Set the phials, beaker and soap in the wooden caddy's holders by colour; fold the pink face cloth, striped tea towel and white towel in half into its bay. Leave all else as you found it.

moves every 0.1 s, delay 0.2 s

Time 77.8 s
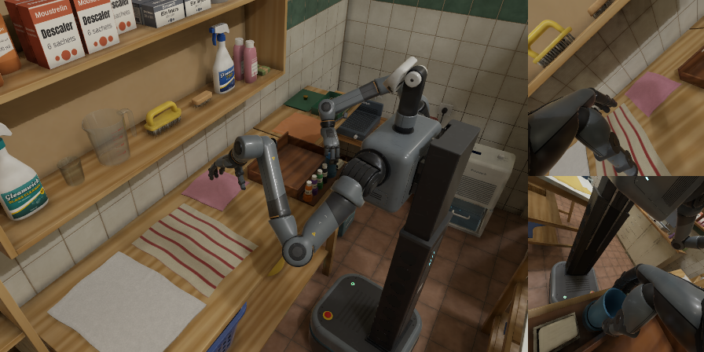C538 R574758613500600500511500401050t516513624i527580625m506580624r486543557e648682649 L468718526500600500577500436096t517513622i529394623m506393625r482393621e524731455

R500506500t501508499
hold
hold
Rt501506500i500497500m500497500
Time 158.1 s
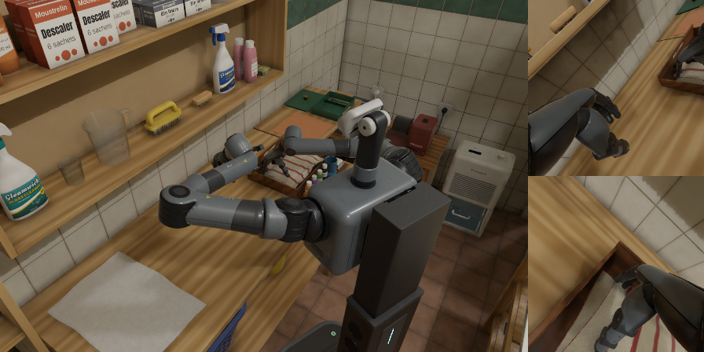C538 R511775607515598491415517549096t517487622i529606623m506607625r487541566e608715566 L466726543500600500555500416042t517483624i526424625m506424625r485424621e443668438

R500501495
hold
hold
hold
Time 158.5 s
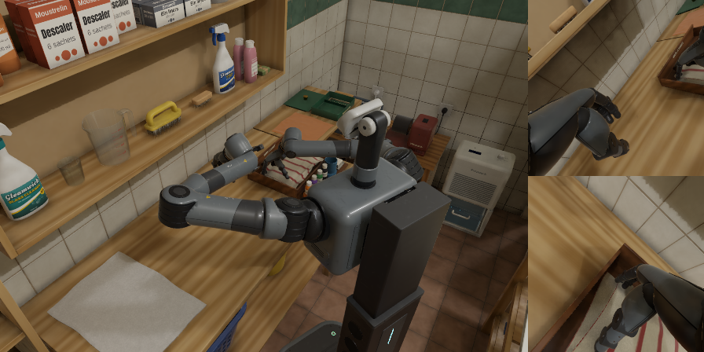C538 R511775604515598491415517549096t517487622i529606623m506607625r487541566e609716566 L466726543500600500555500416042t517483624i526424625m506424625r485424621e443668438

R500494499
R501486499t500503501i499493502m500498500
R503475498t500508502i499488502m500492500
R506465496t500512502i499485501m500489500
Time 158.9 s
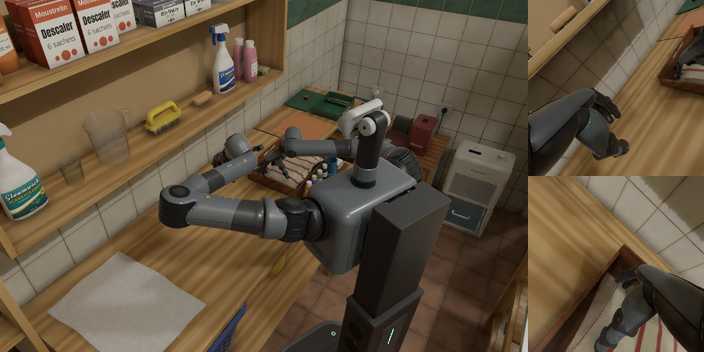C538 R511773604515598491415518549096t517487622i529606623m506607625r487541566e609715566 L466726543500600500555500416042t517483624i526424625m506424625r485424621e443668438

R508456494t500511501i499490500m500489500
R510452492500501500500t500511500i499491499m500488500
R514452490501505501500t500509500i499490500m500488500
R518455487502509502500t500510500i499489500m500488500e523481502
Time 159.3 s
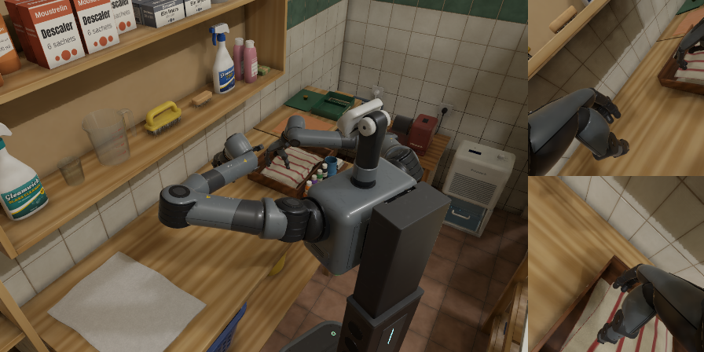C538 R514757602515599491415517549076t517500624i527590625m506595625r487541566e613710568 L466726543500600500555500416042t517483624i526424625m506424625r485424621e443668438

R520462484503512503500t500510500i500495500m500488500
R521469482504515504500t500509500i500495500m500495500
R521475482504516504500t500507500m500495500
R520476483503516504500t500502499i500495499m500497499
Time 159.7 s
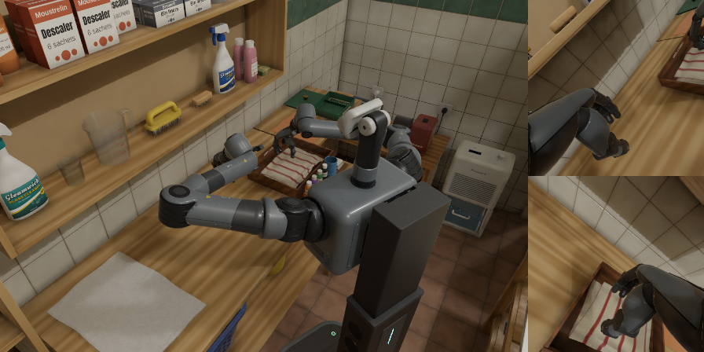C538 R522739596509599494423511562051t517512624i526579625m506579625r487541566e623703568 L466726543500600500555500416042t517483624i526424625m506424625r485424621e443668438

R519479485503515504500i500499500m500498500
R516481487503513503500t500502500i500498500m500498500
R512486490502509502500t501509499i500496500m500496499r500500498
R507492494501506501500t500502500i500499500m500499500r500500501
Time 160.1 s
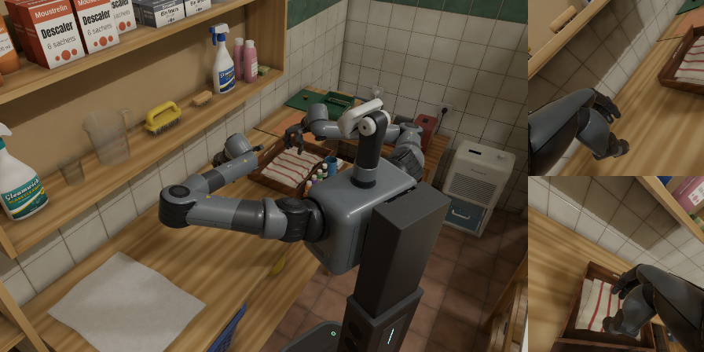C538 R530729589502600499439502579044t517516623i526576625m506576625r487541566e633700566 L466726543500600500555500416042t517483624i526424625m506424625r485424621e443668438

R503497497t500499500i500502500m500501500
Rr500500501
R500500500500500500500
hold
